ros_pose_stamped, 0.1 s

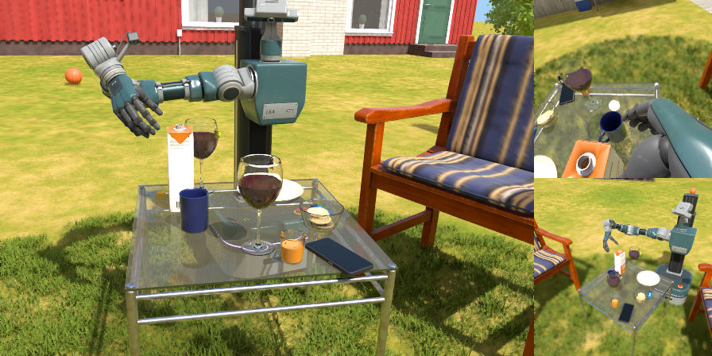R 436 -485 707, 9 69 -72, 94 -30 -17, 91, tips 15 -6 125, 21 100 126, 4 100 126, -12 100 122, -27 97 106. Camera 1650 -708 973, -86 38 -33, 39 92 3
pose: {position: {x: 0.4358, y: -0.4849, z: 0.7066}, orientation: {x: -0.766, y: -0.520, z: -0.250, w: 0.283}}
gripper: {position: 0.0911}
thumb: {thumb_x: 0.0151, thumb_y: -0.0063, thumb_z: 0.1245}
index: {index_x: 0.0212, index_y: 0.0996, index_z: 0.1257}
middle: {middle_x: 0.0040, middle_y: 0.0999, middle_z: 0.1256}
ring: {ring_x: -0.0124, ring_y: 0.1002, ring_z: 0.1220}
little: {little_x: -0.0272, little_y: 0.0973, little_z: 0.1059}

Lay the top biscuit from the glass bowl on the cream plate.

pose: {position: {x: 0.4589, y: -0.4484, z: 0.7309}, orientation: {x: -0.818, y: -0.466, z: -0.209, w: 0.266}}
gripper: {position: 0.0913}
thumb: {thumb_x: 0.0151, thumb_y: -0.0064, thumb_z: 0.1245}
index: {index_x: 0.0209, index_y: 0.1002, index_z: 0.1256}
middle: {middle_x: 0.0041, middle_y: 0.1007, middle_z: 0.1255}
little: {little_x: -0.0279, little_y: 0.1001, little_z: 0.1044}
